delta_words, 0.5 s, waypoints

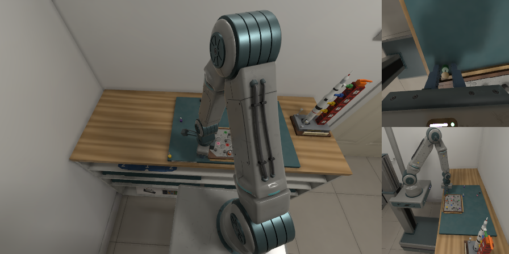R 56 723 356, -1 100 -1, 18 1 98, 24. Base. Camera 755, 0 82 58, 100 0 0

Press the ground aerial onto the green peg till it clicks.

R up 7 close 24 B500500500
